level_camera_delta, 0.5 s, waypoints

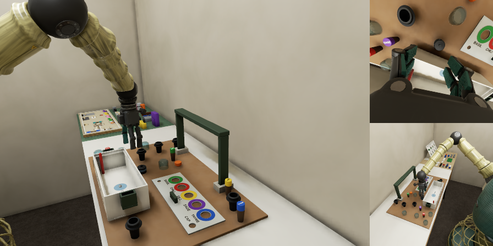R -244 390 992, 0 100 -2, 54 -2 -84, 75. Base. Camera 538, -1 30 95, 100 5 0

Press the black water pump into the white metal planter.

R529552489501499501487
